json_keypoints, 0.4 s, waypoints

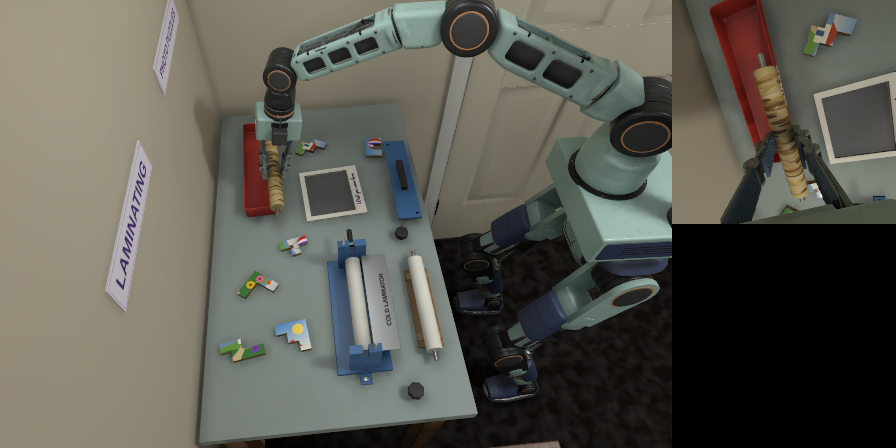R 729 -151 83, 18 3 -98, -98 -10 -19, 31. Base. Camera 594 614 925, -1 -58 -82, -100 5 -2
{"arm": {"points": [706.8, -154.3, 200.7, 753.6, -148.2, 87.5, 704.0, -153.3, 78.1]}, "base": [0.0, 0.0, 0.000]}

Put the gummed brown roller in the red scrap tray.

{"arm": {"points": [706.4, -154.2, 201.8, 748.7, -148.5, 87.8, 708.3, -152.6, 80.1]}, "base": [30.5, -57.9, -0.001]}
